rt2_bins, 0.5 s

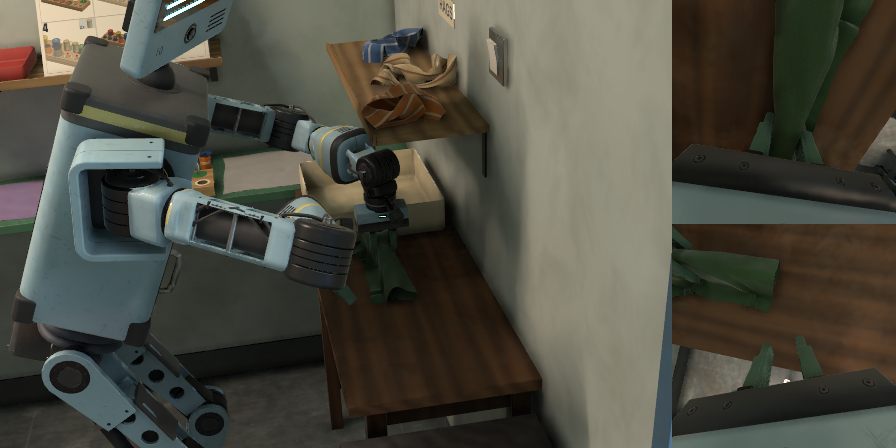R 400 -96 66, 44 19 -88, 39 -92 0, 33. L 514 107 27, 1 0 -100, -100 0 -1, 27. Base. Camera 254 -1623 994, 8 89 -45, 99 -13 -8

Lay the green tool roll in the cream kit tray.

0 128 128 128 128 128 128 179 128 128 134 128 128 128 217 128 128 128
